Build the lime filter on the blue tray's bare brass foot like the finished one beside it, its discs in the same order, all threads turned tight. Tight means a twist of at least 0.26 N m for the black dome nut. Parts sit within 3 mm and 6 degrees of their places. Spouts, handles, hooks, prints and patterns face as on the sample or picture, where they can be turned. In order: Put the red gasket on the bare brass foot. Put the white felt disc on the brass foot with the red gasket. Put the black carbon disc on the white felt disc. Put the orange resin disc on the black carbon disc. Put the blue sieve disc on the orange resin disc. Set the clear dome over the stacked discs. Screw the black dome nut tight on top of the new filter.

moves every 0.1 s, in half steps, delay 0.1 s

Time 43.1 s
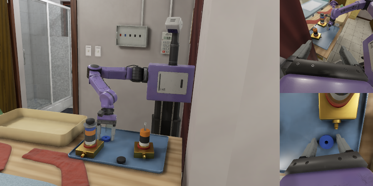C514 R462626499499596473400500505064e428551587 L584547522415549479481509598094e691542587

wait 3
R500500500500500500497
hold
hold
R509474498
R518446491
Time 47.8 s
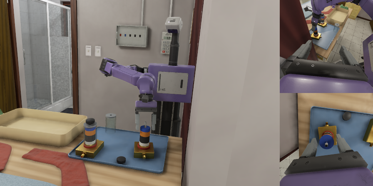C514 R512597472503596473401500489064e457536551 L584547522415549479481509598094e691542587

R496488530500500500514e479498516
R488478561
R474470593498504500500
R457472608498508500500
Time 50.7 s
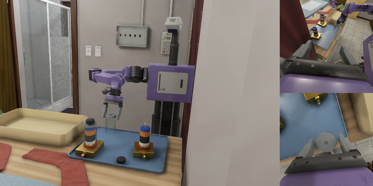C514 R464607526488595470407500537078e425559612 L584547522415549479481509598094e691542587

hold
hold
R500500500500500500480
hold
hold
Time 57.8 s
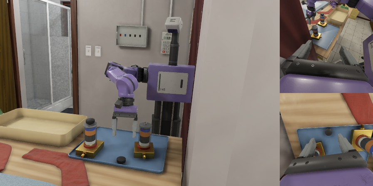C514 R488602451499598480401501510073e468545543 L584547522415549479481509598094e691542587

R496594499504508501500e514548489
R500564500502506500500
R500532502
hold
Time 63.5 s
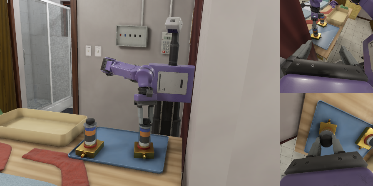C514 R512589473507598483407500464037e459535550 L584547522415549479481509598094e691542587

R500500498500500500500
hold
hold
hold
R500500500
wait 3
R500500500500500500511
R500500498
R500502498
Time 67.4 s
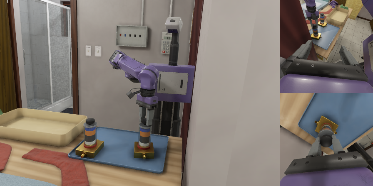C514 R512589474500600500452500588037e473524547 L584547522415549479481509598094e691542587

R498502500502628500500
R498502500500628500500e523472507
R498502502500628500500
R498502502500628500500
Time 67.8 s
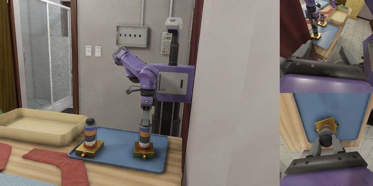C514 R512590474500600500529500596037e477519548 L584547522415549479481509598094e691542587

R500502502500628500500
R500502502500628500500e529478506
R500502502500628500500
R500502502500626500500
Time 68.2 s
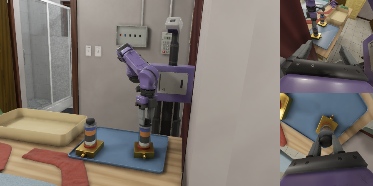C514 R512590474500600500589500546037e482514550 L584547522415549479481509598094e691542587

R500502502500626500500
R500502502500628500500
R500502502500628500500
R500502502500628500500e536486505
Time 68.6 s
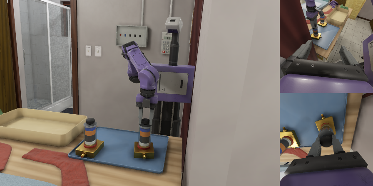C514 R512590474500600500595500470037e490510551 L584547522415549479481509598094e691542587

R500502502500628500500
R500502502500628500500
R500502502500628500500
R502502502500626500500
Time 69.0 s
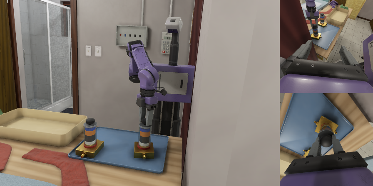C514 R512590474500600500545500411037e497508552 L584547522415549479481509598094e691542587

R502502502500620500500
R502502500500584500500
hold
hold
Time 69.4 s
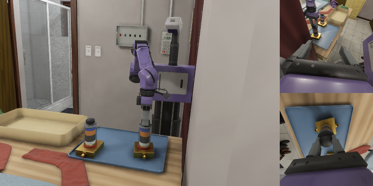C514 R512590474500600500491500400037e503508553 L584547522415549479481509598094e691542587

hold
hold
R500500500500472500511
R500498500500442500500
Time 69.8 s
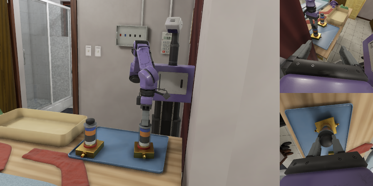C514 R512590474500600500494500400048e502508553 L584547522415549479481509598094e691542587

R500498500500410500500e464502497
R500498502500388500500
R500500502500376498500
R500500500500372500500
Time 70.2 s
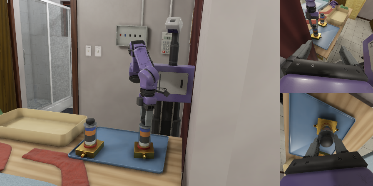C514 R512590474500600500554500416048e496508552 L584547522415549479481509598094e691542587

R500500500500372500500
R500498500500374500500
R500500500500374500500e457518492
R500500500500372500500
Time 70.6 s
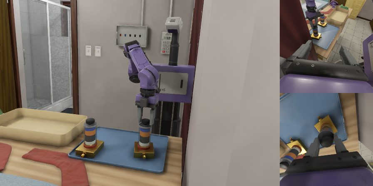C514 R512590474500600500598500479048e489510551 L584547522415549479481509598094e691542587

R498500500500372500500
R498500500500372500500
R500500500500372500500
R502500500500372500500e463528491
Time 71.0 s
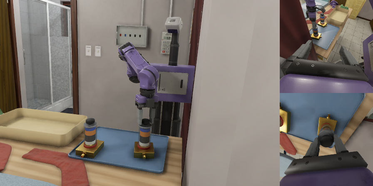C514 R512590474500600500584500555048e482514550 L584547522415549479481509598094e691542587

R500500500500372500500
R498500500500374500500
R498500500500374500500
R500500500500372500500e475530491
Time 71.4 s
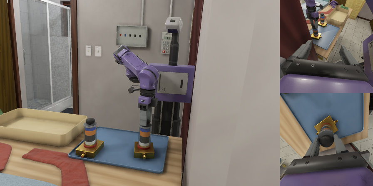C514 R512589474500600500520500598048e476519548 L584547522415549479481509598094e691542587

R502500500500372500500
R500500500500372500500
R500500500500372500500e477534493
R500500502500372500500
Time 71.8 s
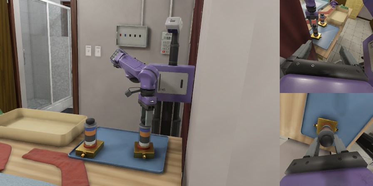C514 R512589474500600500444500583048e472525547 L584547522415549479481509598094e691542587

R500500502500372500500
R500500500500372500500
R500500500500372500500e485532495
R500500500500374500500
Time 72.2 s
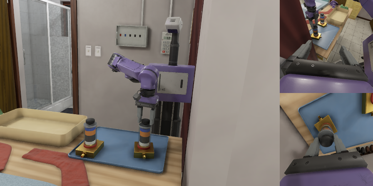C514 R512589474500600500402500518048e469530546 L584547522415549479481509598094e691542587

R500502500500374500500
R500502500500372500500e489534494
R500500500500372500500
R500500500500380500500
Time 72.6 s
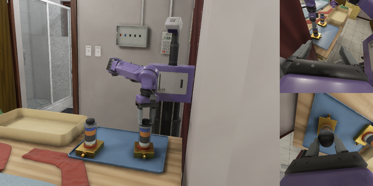C514 R512590474500600500418500443048e467536545 L584547522415549479481509598094e691542587

R500500500500416500500
hold
R500500500500488500500
hold
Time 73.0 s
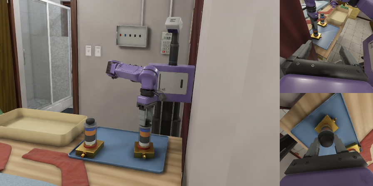C514 R512590474500600500445500417048e467538544 L584547522415549479481509598094e691542587

hold
R500500500500528500485
R500500500500558500500e502492502
R500498500500590500500
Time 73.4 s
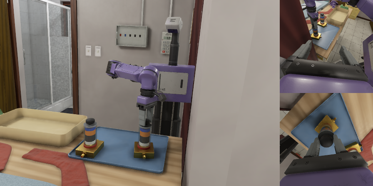C514 R512590474500600500433500426037e467537544 L584547522415549479481509598094e691542587

R500498502500610500500
R500500502500624500500
R500500502500628500495e507472505
R500502502500628500500
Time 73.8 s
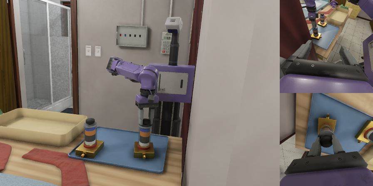C514 R512590474500600500401500488037e468532545 L584547521415549479481509598094e691542587

R500502502500628500500
R500502502500628500500
R500502500500628500500e515472507
R500502500500628500500
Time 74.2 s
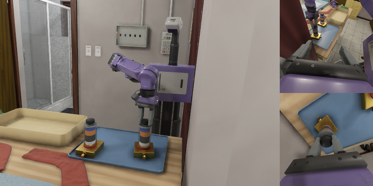C514 R512590474500600500422500562037e471527546 L584547522415549479481509598094e691542587

R500502500500628500500
R500502500500628500500
R500502500500628500500e519472508
R500502500500628500500
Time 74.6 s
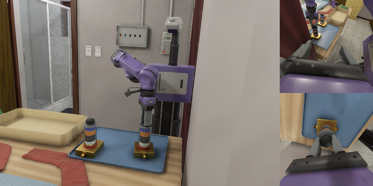C514 R512590474500600500490500599037e475521548 L584547522415549479481509598094e691542587

R500502500500628500500
R500502500500628500500
R500502500500628500500e529474508
R500502500500628500500
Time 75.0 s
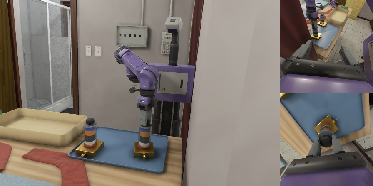C514 R512590474500600500564500577037e480516549 L584547522415549479481509598094e691542587

R500502500500628500500
R500502500500626500500e533478506
R500502500500626500500
R500502500500628500500
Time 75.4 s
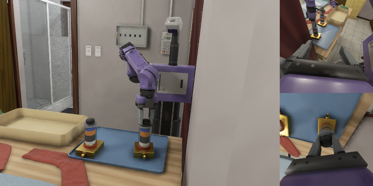C514 R512590474500600500600500509037e486512550 L584547522415549479481509598094e691542587

R500502500500628500500
R500502500500628500500e538486505
R500502500500628500500
R500502500500628500500
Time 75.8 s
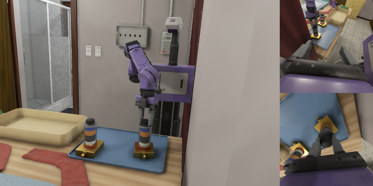C514 R512590474500600500576500435037e493509551 L584547522415549479481509598094e691542587

R500502500500628500500
R500502500500628500500
R500500500500620500500
R500500500500584500500
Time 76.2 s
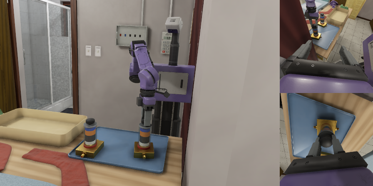C514 R512590474500600500508500400037e501508552 L584547522415549479481509598094e691542587

hold
hold
hold
hold
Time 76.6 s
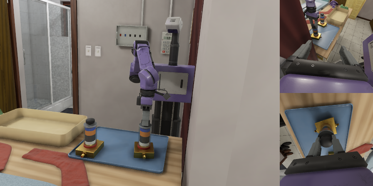C514 R512590474500600500490500401037e503508553 L584547522415549479481509598094e691542587

R500500500500472500511
R500498500500442500500e474502497
R498498502500410500500
R498498502500390500500
